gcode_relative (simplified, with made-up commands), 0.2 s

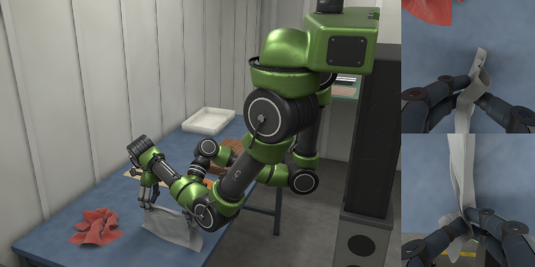R 401 19 954, 1 22 -98, -4 -98 -22, 0, tips 0 -9 145, 12 4 147, -12 3 147. L 567 12 953, 0 22 -98, -3 -97 -22, 0, tips 0 5 142, 12 -6 144, -12 -6 145. Base. Camera -71 959 1690, 39 -84 -38, -91 -41 -1

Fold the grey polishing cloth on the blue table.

T1 G91 G1 X-0.7 Y-11.1 Z-7.0 A1.6 B-0.1 C0.0 S0.3
T2 G91 G1 X-0.4 Y-11.5 Z-7.1 A1.8 B0.1 C-0.2 S0.0
